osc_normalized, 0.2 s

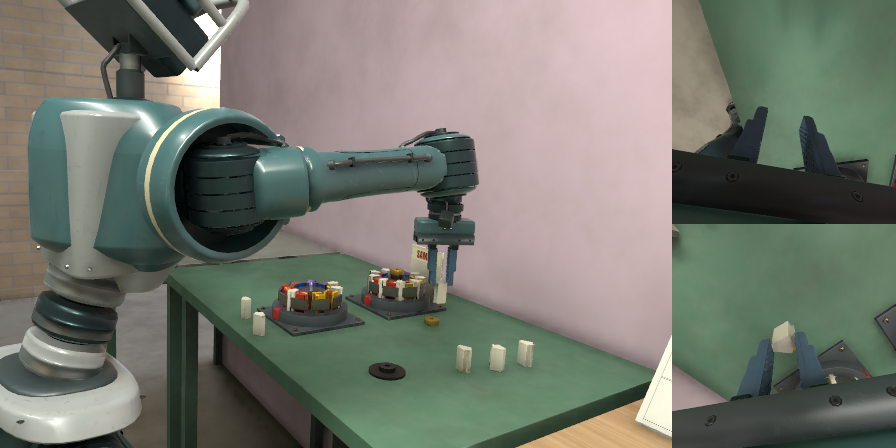R 595 -142 935, 2 -1 -100, -78 62 -2, 24. L 417 367 952, 0 0 -100, 84 -54 0, 35. Base. Camera -286 -784 1206, 67 73 -16, 74 -67 5

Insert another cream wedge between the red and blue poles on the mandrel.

[-0.166, 0.258, 0.100, 0.011, -0.003, -0.140, 1.00, 0.000, 0.000, 0.000, 0.000, 0.000, 0.000, 0.36, 0.000, 0.000, 0.000]
